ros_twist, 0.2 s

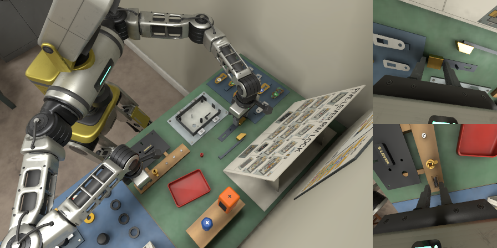R 279 -229 46, 1 0 -100, 87 -50 1, 22. L 550 118 19, 0 0 -100, -47 -88 0, 44. Base. Camera 551 -396 896, -20 43 -88, 95 31 -6

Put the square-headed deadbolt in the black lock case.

right_twist: {linear: {x: 0.000, y: 0.000, z: 0.000}, angular: {x: 0.00, y: 0.00, z: 0.00}}
right_gripper: {position: 0.022}
left_twist: {linear: {x: 0.000, y: 0.001, z: -0.002}, angular: {x: 0.00, y: 0.00, z: 0.00}}
left_gripper: {position: 0.026}
cmd_vel: {linear: {x: 0.000, y: 0.000}, angular: {z: 0.00}}
